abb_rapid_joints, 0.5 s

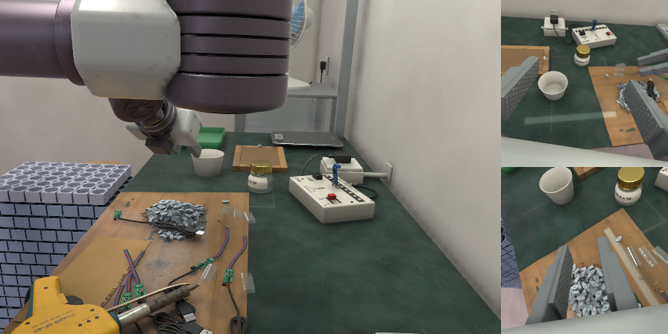R joints 91 54 -92 138 -50 -41 -51, 522 -127 119, 69 39 -61, 49 -87 -1, 30. L joints 57 47 -32 121 -61 -9 -96, 559 82 228, 52 -76 -38, -84 -53 -10, 104. Torso joints 573. Camera 90 -727 333, 67 67 -31, 72 -70 3
T_ROB_R: MoveAbsJ [90.6,54.3,-92.3,137.7,-50.3,-40.9,-50.7], vmax, fine, tool0;
T_ROB_R: g_MoveTo 29.9;
T_ROB_L: MoveAbsJ [57.1,46.8,-31.6,121.2,-61.2,-8.9,-96.2], vmax, fine, tool0;
T_ROB_L: g_MoveTo 104.0;
Set_torso [573.0];

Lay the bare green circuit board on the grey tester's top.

T_ROB_R: MoveAbsJ [73.1,58.3,-88.9,140.9,-31.6,-35.0,-84.8], vmax, fine, tool0;
T_ROB_L: MoveAbsJ [57.3,46.8,-31.6,121.2,-61.2,-8.9,-96.1], vmax, fine, tool0;
